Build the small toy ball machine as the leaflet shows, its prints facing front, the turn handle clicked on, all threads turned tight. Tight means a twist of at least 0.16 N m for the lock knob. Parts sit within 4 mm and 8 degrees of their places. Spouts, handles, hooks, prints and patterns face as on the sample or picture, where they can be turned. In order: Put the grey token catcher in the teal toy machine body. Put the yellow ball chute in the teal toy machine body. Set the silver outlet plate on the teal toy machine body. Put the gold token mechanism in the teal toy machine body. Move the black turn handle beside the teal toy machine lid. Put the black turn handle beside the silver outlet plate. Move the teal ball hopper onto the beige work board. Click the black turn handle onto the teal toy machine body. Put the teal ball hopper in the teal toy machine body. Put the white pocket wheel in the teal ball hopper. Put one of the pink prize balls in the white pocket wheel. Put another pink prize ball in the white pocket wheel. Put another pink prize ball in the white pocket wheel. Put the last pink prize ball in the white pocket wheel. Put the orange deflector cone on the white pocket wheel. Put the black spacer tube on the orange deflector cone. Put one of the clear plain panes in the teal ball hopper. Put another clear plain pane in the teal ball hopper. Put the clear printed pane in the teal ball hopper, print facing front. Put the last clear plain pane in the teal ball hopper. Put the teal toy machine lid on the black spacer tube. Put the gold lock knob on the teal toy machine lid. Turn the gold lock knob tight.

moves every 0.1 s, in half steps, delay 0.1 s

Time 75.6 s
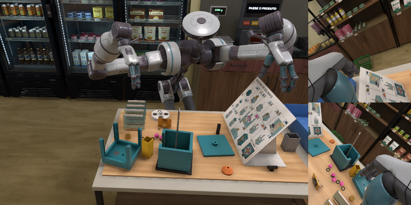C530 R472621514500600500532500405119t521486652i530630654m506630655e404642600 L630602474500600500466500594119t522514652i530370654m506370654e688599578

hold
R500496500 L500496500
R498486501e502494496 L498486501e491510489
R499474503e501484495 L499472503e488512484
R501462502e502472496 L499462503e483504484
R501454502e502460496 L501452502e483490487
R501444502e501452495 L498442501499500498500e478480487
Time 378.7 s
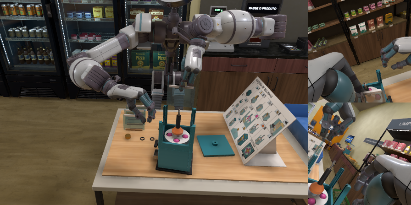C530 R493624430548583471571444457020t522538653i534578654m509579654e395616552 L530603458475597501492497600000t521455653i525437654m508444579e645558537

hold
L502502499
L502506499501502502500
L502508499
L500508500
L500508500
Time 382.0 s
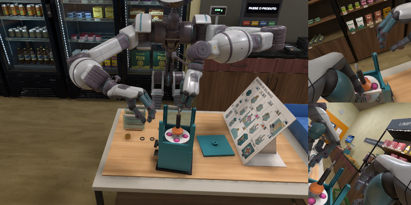C530 R493624430548583471571444457020t522538653i534578654m509579654e395616552 L531628458475597501494497600000t521458654i526438654m508444579e647571535

Lt501507499i497478502m500502508
Lt500505500i498483500m500502509
Lt499501500i499495498m500501509
Lt499498500i500503498m500500506
Lt499497500m500500503
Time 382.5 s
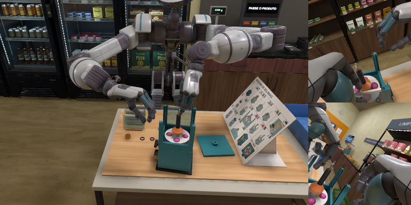C530 R493624430548583471571444457020t522538653i534578654m509579654e395616552 L531629458475597501494497600009t521464653i523422655m509446591e647571535

Lt500496500i500503500m500499502
hold
Lt500497500i500501500
hold
hold
hold
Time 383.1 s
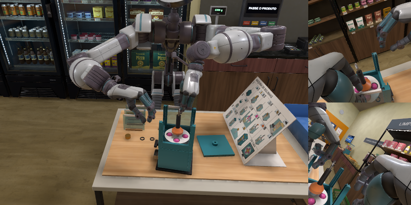C530 R493624430548583471571444457020t522538653i534578654m509579654e395616552 L531628458475597501494497600003t521459653i524425655m509445593e647571535

hold
L500498500
L500490500e498490501
L500482500e499482503
L500472500
L498470501
L499472498
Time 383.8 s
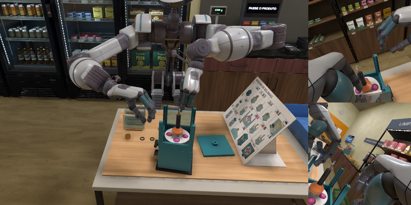C530 R493624430548583471571444457020t522538653i534578654m509579654e395616552 L531626458475597501494497600003t521459653i524425655m509445593e647568535

hold
hold
hold
R498508485 L497486514500498500500t500502500i500498500
R493518469 L492474533
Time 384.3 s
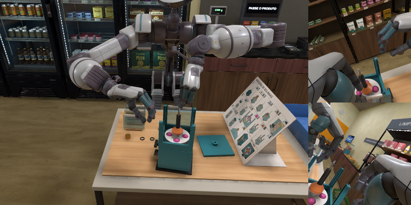C530 R493624430548583471571444457020t522538653i534578654m509579654e395616552 L531622458475597501494497600003t521459653i524425655m509445593e646567536

R490528452 L485478560497498499500e508478509
R487532445500502500500 L479496581e504482507
R488532446 L465514592500496500500e493492497
R489530451 L453528592500496500500e479498485
R489526460 L440540586500496500500e463502473
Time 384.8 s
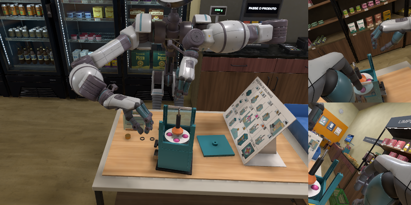C530 R490631418548583471571444457020t522538653i534578654m509579654e405620544 L525620476475597499490499600006t521461653i524423655m509445593e646564536

R493516469 L434542580500496500500
R495508484 L432546577
R500500496 L430546573500498500500
L429548571499496498500e421508459
L425548569499496498500e410506459
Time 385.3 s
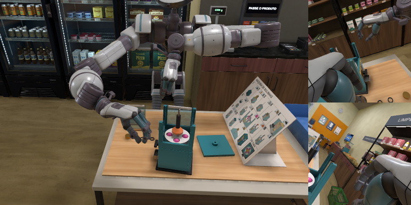C530 R489634413548583471571444457020t522538653i534578654m509579654e409620542 L507632496475597497487500599006t521461653i524423655m509445593e630566527

L424548567500496500500e406516461
L426552566500496500500e403524463
L426550564e400528467
L426550564498498501500e396528472
L429548560498496501500
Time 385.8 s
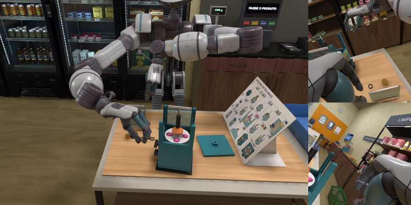C530 R489634413548583471571444457020t522538653i534578654m509579654e409620542 L490643511475597495484501599006t521461653i524423655m509445593e610570519

L435542556
L448534546499498498500
L461526533e436516495
L478514518500498500500
hold
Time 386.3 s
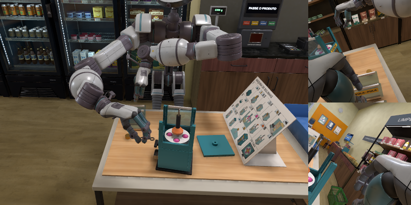C530 R489634413548583471571444457020t522538653i534578654m509579654e409620542 L475653524476597494482502598006t521461653i524423655m509445593e587577515

hold
hold
L505518501
L510536505
L510552505e505528497
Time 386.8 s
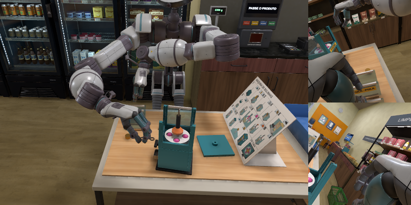C530 R489634413548583471571444457020t522538653i534578654m509579654e409620542 L474655525476597494481502598006t521461653i524423655m509445593e586578515

L505552501e501528497
L503542501e499526498
L501530502e497518499
L500514500
hold
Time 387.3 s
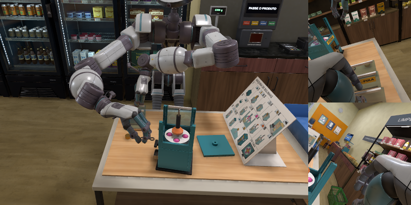C530 R489634413548583471571444457020t522538653i534578654m509579654e409620542 L476667526476597494481502598006t521461653i524423655m509445593e586585515

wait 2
Lt500497500i500503500
Lt500495500i500504500
Li500505500
Lt500496500i501505500
Lt500496500i501505500
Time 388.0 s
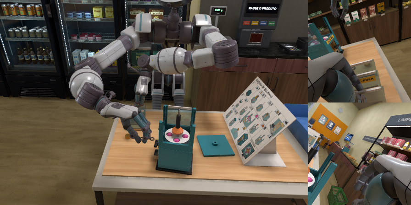C530 R489634413548583471571444457020t522538653i534578654m509579654e409620542 L476667526476597494481502598000t521457653i524427655m509445593e586586515

Lt500496500i501505500
Lt500496500i500505500
Lt500498500i500502500
Lt500496498i500505498m500501499
Lt501491496i502510496m500501496
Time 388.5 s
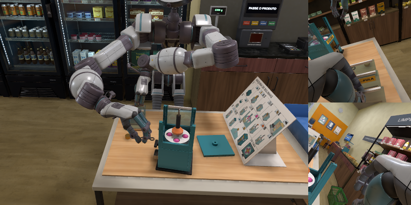C530 R489634413548583471571444457020t522538653i534578654m509579654e409620542 L476667526476597494481502598000t521453653i525432655m509445593e586585515

Lt501486495i502513495
Lm500500496
Lm500500496
Lm500500496
Lt502488496m500500496
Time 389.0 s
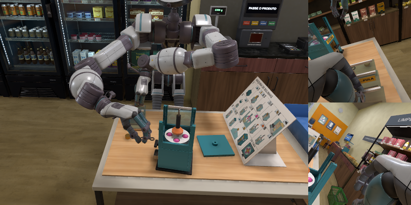C530 R489634413548583471571444457020t522538653i534578654m509579654e409620542 L476667526476597494481502598000t521452653i525433655m509446587e586586515

Lm500500496
hold
Lm500500496
hold
L500492500
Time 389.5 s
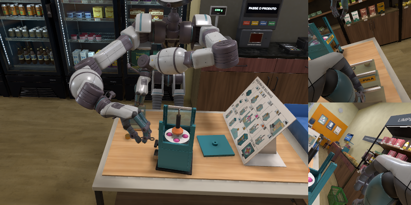C530 R489634413548583471571444457020t522538653i534578654m509579654e409620542 L476667526476597494481502598000t521452653i525433655m509446580e586586515

L500476500500502500500m500498498
L500454500e512470500
L501432497e513456502
L503414489500502500500e518444506
L504402476e530440507
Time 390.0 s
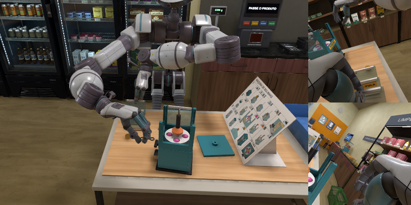C530 R489634413548583471571444457020t522538653i534578654m509579654e409620542 L476656525476597494482502598000t521452653i525433655m509444578e587580515

L509398462500504500500e542436512
L513402448e548444513
L513410433500504500500e553448514
L516420422e553460514
L518426414501502502500e552468515
